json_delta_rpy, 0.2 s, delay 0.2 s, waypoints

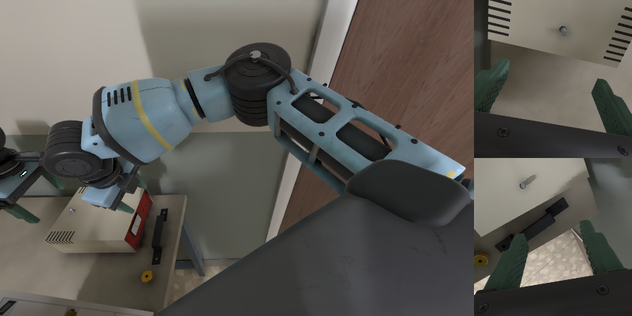R 490 39 155, 19 -12 -97, 71 -67 22, 56. L 608 242 137, -1 0 -100, -87 50 1, 90. Base. Camera 122 -42 564, 61 -36 -70, -51 -86 0

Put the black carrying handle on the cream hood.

{"right": {"position": {"x": -57.6, "y": 2.9, "z": 7.9}, "rotation": {"roll": 8.2, "pitch": 1.8, "yaw": -37.6}}, "left": {"position": {"x": -0.3, "y": 0.5, "z": 1.0}, "rotation": {"roll": 0.2, "pitch": -0.8, "yaw": -0.3}}, "base": {"forward": -0.1, "left": 0.2, "turn_left": 0.0}}
